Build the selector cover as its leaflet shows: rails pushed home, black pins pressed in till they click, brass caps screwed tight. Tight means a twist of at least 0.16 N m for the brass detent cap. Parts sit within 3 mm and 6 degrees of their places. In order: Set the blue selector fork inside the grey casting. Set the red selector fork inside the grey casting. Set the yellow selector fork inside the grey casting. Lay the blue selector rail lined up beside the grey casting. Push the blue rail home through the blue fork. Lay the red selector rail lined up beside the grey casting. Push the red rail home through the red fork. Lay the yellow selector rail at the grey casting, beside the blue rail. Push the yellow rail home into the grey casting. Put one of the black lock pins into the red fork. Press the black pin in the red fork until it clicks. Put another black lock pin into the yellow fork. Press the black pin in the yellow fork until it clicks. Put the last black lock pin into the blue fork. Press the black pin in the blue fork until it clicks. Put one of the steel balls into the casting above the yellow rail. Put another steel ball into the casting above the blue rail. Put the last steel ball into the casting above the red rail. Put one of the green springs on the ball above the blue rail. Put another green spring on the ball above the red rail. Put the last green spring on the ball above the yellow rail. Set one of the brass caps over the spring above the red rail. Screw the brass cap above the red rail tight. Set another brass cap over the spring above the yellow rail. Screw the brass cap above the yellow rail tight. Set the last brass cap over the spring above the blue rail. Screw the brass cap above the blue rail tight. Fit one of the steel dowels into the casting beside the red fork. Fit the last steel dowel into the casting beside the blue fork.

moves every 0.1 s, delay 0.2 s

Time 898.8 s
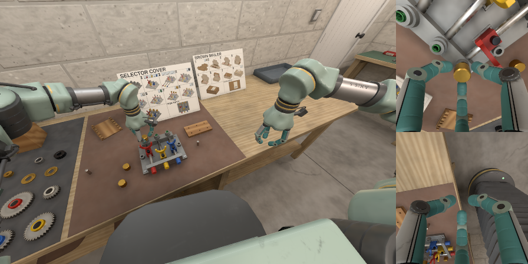C547 R565600333500600500473500404024t500480647i517510647m483510647e626546298 L435622357499600500520500402036t500526646i523487646m478487647e398542300 E488546

L499499499500435500500
L499499499501427500500
L500499499501425500500
L499499498500424500500
L499499498500423500500e500512502
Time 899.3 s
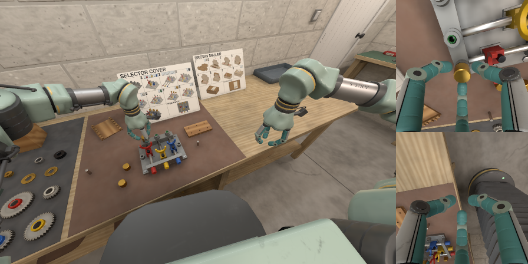C547 R565600333500600500473500404024t500480647i517510647m483510647e626546298 L435622357500600500572500430037t500527647i523487646m477487647e398543299 E488546

L499499499500423500500
L499499499500423500500
L499499499500424500500
L499499498500424500500
L500499498500424501500
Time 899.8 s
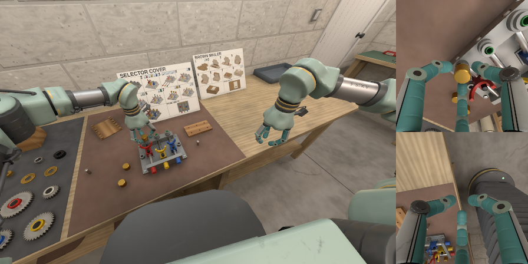C547 R565599333500600500473500404024t500480647i517510647m483510647e626545298 L435622357500600500596500529037t500527647i523487646m477487647e397546299 E488546

L500498498500424501500
L500499498500423500500
L500499499500423500500
L499499499500423500500
L499499499500424500500
